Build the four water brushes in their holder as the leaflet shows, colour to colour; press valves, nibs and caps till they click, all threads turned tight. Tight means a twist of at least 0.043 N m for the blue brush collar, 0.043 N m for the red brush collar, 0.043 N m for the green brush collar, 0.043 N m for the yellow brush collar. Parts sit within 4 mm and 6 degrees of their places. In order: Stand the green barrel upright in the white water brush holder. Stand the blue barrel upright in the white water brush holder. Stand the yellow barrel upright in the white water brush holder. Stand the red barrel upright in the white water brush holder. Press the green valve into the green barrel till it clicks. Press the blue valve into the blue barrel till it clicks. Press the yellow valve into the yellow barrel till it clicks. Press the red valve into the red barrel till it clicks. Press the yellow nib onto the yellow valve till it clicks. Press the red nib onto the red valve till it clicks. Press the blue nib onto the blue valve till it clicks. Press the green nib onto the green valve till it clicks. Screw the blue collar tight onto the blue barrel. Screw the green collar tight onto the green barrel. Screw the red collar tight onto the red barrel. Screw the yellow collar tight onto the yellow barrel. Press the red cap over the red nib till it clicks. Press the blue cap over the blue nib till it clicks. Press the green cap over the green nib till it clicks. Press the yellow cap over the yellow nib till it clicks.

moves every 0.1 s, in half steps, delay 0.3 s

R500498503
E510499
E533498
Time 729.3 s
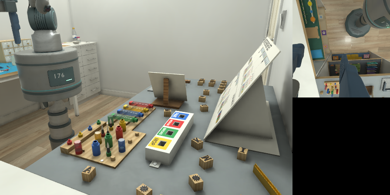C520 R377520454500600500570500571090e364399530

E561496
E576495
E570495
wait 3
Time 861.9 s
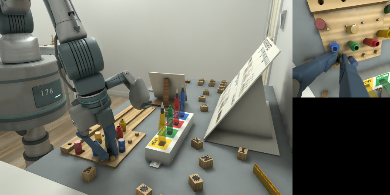C520 R477583365515598512578481560013e425451409

R500498504
hold
hold
hold
R498496504500500500494
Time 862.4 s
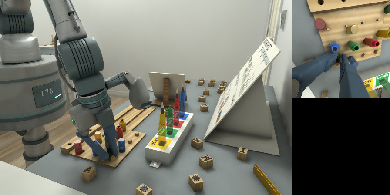C520 R478583366515598512578481560013e425451409

hold
hold
R499498502498500499497
R499492502
R499476502
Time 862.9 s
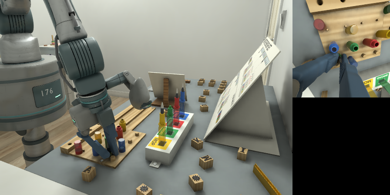C520 R477583366515598512578481560008e425451409

R501452503
R499422502
R507404508500498500500
R529404514500494500500
R557422524502490501500
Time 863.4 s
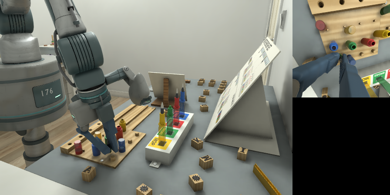C520 R478579366515598511578481560007e424448410

R586446533502486501500
R603464540500482500500
R610474545500480500500
R609474545500480500500
R604474542500482500500
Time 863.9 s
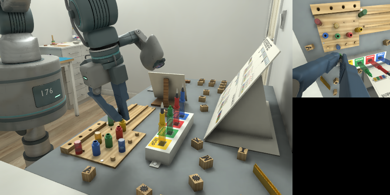C520 R488559369514598512574481564007e425440418

R587480537501486498500
R555494524500490497500
R527504512
hold
hold
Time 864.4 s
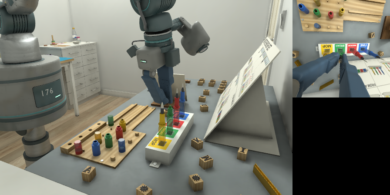C520 R517553380511598515562482576007e439452424

hold
hold
hold
R497498503
hold
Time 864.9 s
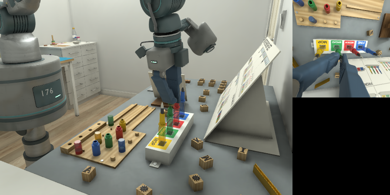C520 R519554381512598514561481577007e440453424

R497500503
R497504503
R497508503
R497508503
R499508502
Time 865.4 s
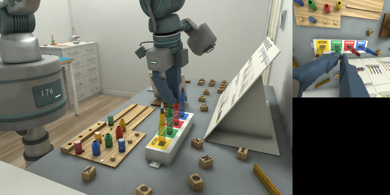C520 R519555381512598514561481577007e440453424

R499508502
R499508502
R497510503
R499514504
R499516504
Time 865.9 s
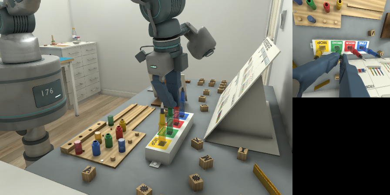C520 R519557381512598514561481577007e441454423

R499498502
hold
hold
hold
hold
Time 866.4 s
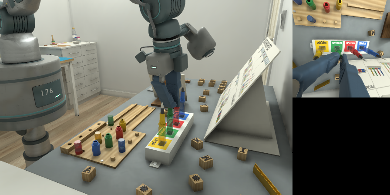C520 R519557381512598514561481577007e441455423

hold
R497498503500500500518
hold
hold
hold
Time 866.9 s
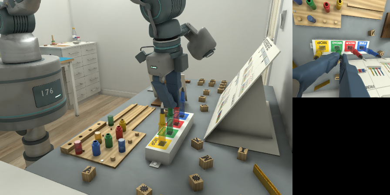C520 R519557381512598514561481577007e441454423

hold
hold
R500486503
R499468504
R499450504
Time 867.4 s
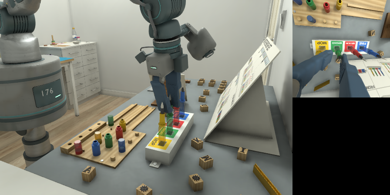C520 R518558381512598515561481577025e441454423

R493438505500498500500
R474450499497492500500
R443482490493484502500
R411512482492478503500
R394524477490472504500
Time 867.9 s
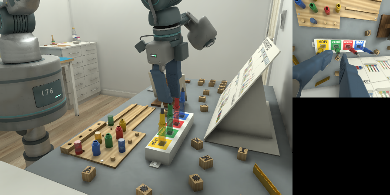C520 R518548381512598514560481577025e438448425

R385526474488470505500
R382526476487468505500
R384528477487468506500
R384530477489468509500
R398546478491472509500
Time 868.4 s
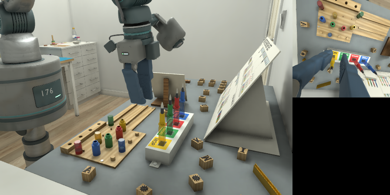C520 R494552375507599508542490590025e427436424

R419570482492480507500
R448576492495488504500
R477558497499494502500
R494530501
hold
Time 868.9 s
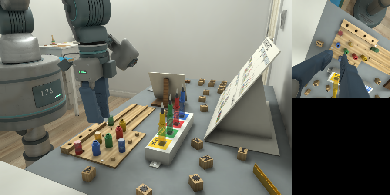C520 R469565370501600501520499598025e421435419

hold
hold
R501504506498500500500
R502514508
R501526506498500500500
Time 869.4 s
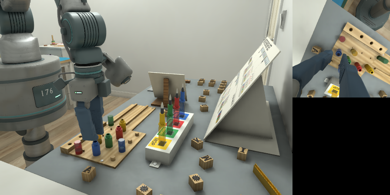C520 R468571370500600501518499598025e422437418

R500532502
R500534500
R498532502
R498522502
R498510500
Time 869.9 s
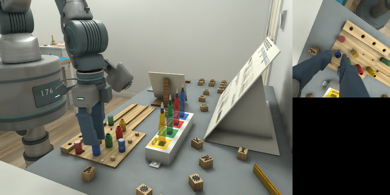C520 R468576370500600500518500598025e424440417

hold
R498498502
hold
hold
R498496502500500498490
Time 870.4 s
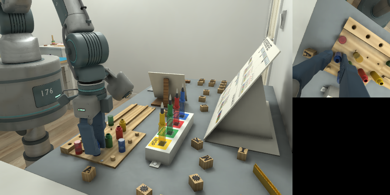C520 R468581370500600500518500598025e426443415

hold
hold
R500498502
hold
hold
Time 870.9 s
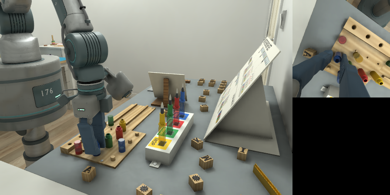C520 R468581370501600500518500598025e425443415

R498490502500500500494
R498474502
R498448502
R499418504
R508396511498488500500
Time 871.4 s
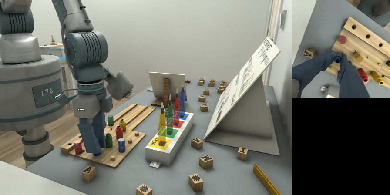C520 R468580370501600500518500598020e425442416

R522388522498466502500
R542398538500438502500
R564418550500412502500
R575444556500396502500
R581466558500390502500
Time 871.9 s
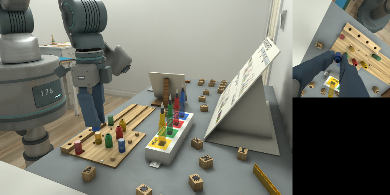C520 R471558372501600499502501600020e420429425

R580480555499390502500
R581486555500390500500
R582484554500390500500
R584484553500390500500
R584484551498390501500
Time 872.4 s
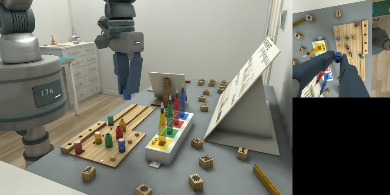C520 R491547386499600499421500562020e428429434

R586484549500390500500
R587484549500392502500
R588486549500394500500
R574492541500412500500
R548500529500440500500
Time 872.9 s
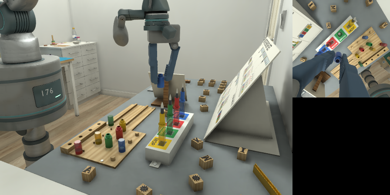C520 R513544398499600499405499469020e439437440

R522516514499470499500
R507536504500488497500
R500540500
R497534500
R497518500
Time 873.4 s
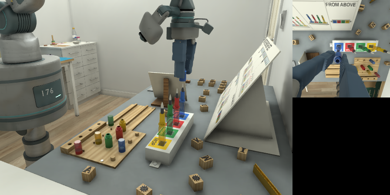C520 R527545406499600498436498423020e447445443

hold
hold
hold
hold
hold
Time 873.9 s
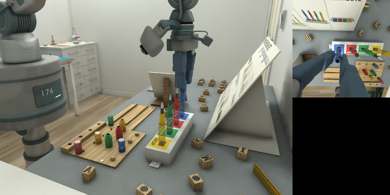C520 R527552406499600499437499423020e448447442

R497498500
hold
hold
hold
hold
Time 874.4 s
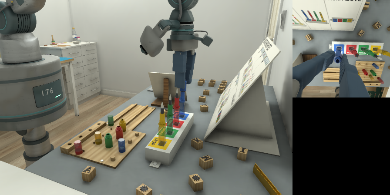C520 R527552406499600499437499423020e448447442

R497498503
R495500504501500502500
R497504503
R498508501
R497510500
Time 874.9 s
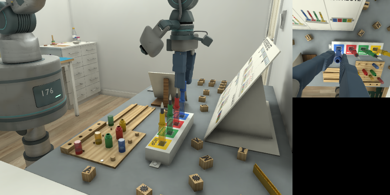C520 R527552405499600499437499423020e448447442

R496510501
R497508503
R498508501
R498508501
R497510500
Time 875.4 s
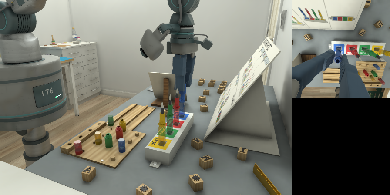C520 R527555406499600499437499423020e448449442

R498508501
R498508501
R498508501
R496510501
R498498501
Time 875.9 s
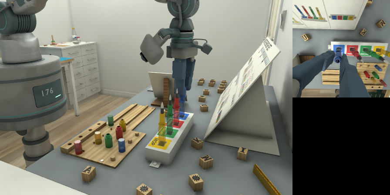C520 R527557406499600499437499423020e449451442

hold
R498498501
hold
hold
hold
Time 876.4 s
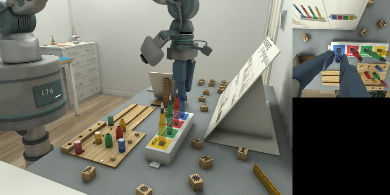C520 R527558406498600499437498423020e449451442

R496498501500504500500
R494498502502528499500
R493498504502556499500
R493500507501584499500
R494500511500602500500
